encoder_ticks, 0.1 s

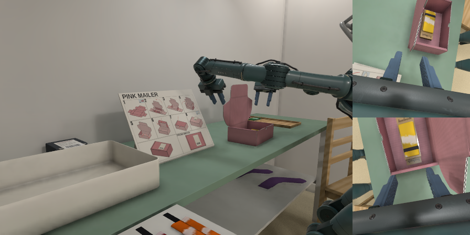R joints 86 25 -66 80 94 -94 -34, 522 -55 179, 0 36 -93, 100 0 0, 56. L joints 101 36 -95 38 134 -97 -83, 600 278 212, -2 -64 -77, -100 -1 3, 36. Torso joints 306. Base. Camera 0 1288 331, 64 -75 -17, -76 -65 0
3022,2328,1301,2962,3121,975,1661,56,3196,2462,970,2476,3573,950,1109,36,306,0,0,2048

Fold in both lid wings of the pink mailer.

2992,2399,1356,2917,3186,1001,1552,51,3189,2462,970,2481,3573,959,1108,32,308,0,0,2048
